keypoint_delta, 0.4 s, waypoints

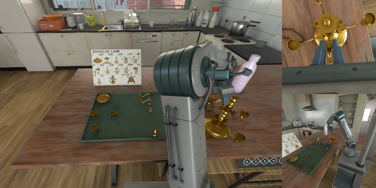R 422 425 452, 43 90 -5, -13 0 -99, 13. Base. Camera 1543, 0 65 76, 100 0 0

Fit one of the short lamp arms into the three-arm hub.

R500509501499501488502501513 B500500500
